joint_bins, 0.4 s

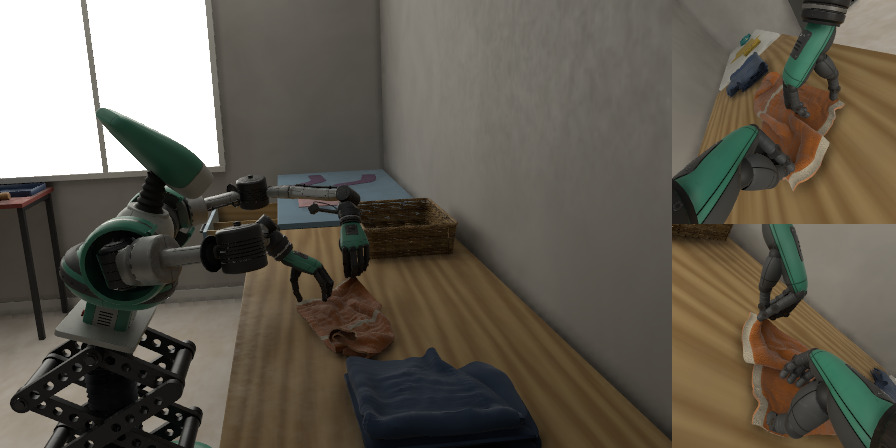R joints 121 29 -100 121 56 -88 100, 515 -8 813, 7 -1 -100, 99 -9 7, 51, tips 15 14 125, 21 80 126, 4 80 126, -13 80 122, -28 82 109. L joints 117 35 -96 72 128 -69 -59, 623 85 839, 0 0 -100, 0 100 0, 0, tips 12 -49 123, 22 -48 125, 3 -53 127, -13 -47 122, -28 -49 109. Torso joints 101. Base. Camera 475 -1582 1393, 7 97 -24, 100 -8 -4

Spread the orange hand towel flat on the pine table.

124 128 125 128 123 129 130 135 128 128 128 128 128 128 128 128 128 128 128 128 128 128 128 128 128 128 128 128 128 128 0 128 128 128 128 128 128 128 128 128 128 128 128 128 128 128 128 128 128 128
